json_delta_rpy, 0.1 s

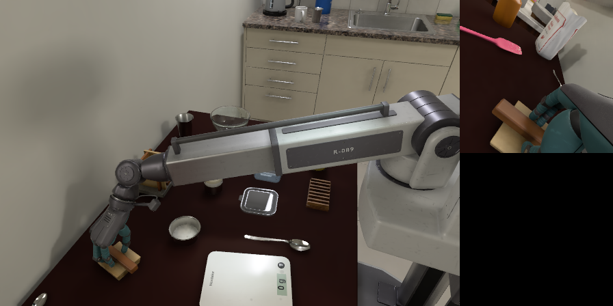R 697 398 39, -1 0 -100, 22 98 0, 32, tips 14 24 121, 24 71 123, 6 71 123, -9 31 78, -18 32 70. Base. Camera 203 786 768, 32 -74 -58, -92 -40 0

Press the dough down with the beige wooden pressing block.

{"arm": {"grip": 0.26, "thumb": {"thumb_x": 0.4, "thumb_y": 2.0, "thumb_z": 0.0}, "index": {"index_x": 0.0, "index_y": -1.5, "index_z": 0.0}, "middle": {"middle_x": 0.0, "middle_y": -2.0, "middle_z": 0.0}}}
